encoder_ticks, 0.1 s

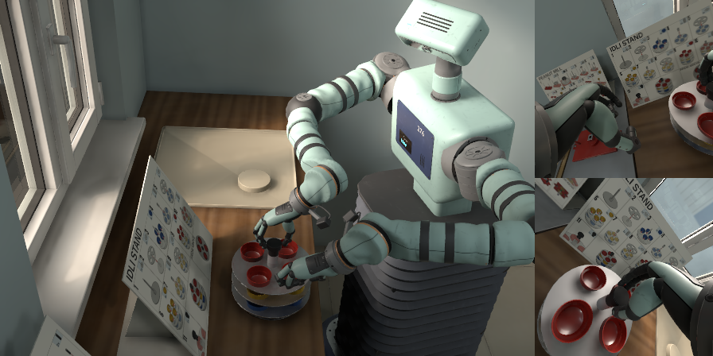R joints 99 2 -72 69 92 -123 145, 505 147 172, 1 0 -100, 94 -33 1, 34, tips 5 17 104, 19 62 105, 4 65 106. L joints 81 100 -76 112 106 -43 52, 515 329 232, 1 -35 -94, -100 1 -2, 26, tips 13 -13 91, 13 -66 92, 6 -37 63. Torso joints 222. Base. Camera 842 1094 1070, -25 -77 -58, -96 28 5
3177,2076,1226,2837,3093,652,3700,34,5,17,104,19,62,105,4,65,106,2970,3186,1185,3328,3256,1558,2635,26,13,-13,91,13,-66,92,6,-37,63,222,0,0,2048

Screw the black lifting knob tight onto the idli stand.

3199,2090,1239,2853,3130,625,3711,44,11,11,104,18,70,105,3,71,105,2970,3185,1185,3327,3256,1558,2635,26,13,-13,91,13,-66,92,6,-37,63,222,0,0,2048
